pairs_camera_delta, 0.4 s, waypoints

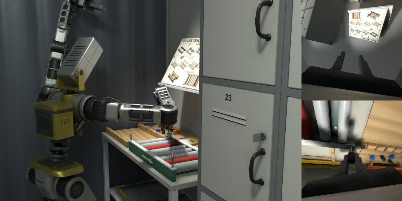R 100 141 1857, 21 91 37, -75 -10 66, 19. L -262 -505 1822, 93 31 -19, 21 -3 98, 41. Camera 551, -1 -99 -16

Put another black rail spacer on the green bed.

R: position x=+1 y=+4 z=+0 rotation rx=-0.1 ry=+0.0 rz=+0.1 grip=-19 | L: position x=+0 y=+0 z=+0
